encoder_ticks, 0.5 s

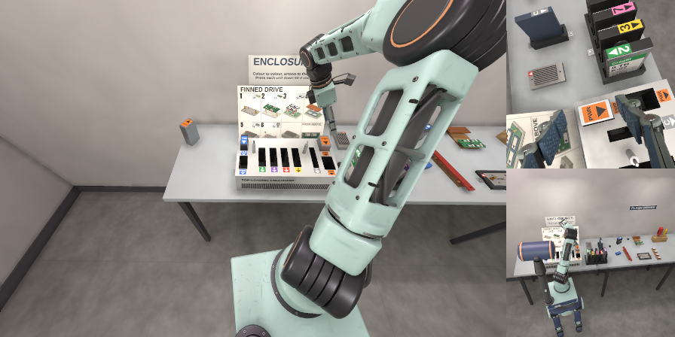R joints 42 34 38 92 -51 70 -67, 513 -264 233, -8 -45 -89, -99 17 0, 75. Torso joints 361. Base. Head -9 53. Camera -6 123 690, 60 -9 -79, -15 -99 0
2529,2437,2480,3094,1466,2846,1286,75,361,0,0,2048,1948,2647

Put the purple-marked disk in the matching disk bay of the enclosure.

2530,2436,2479,3095,1465,2845,1286,75,361,-13,-19,2044,1948,2647
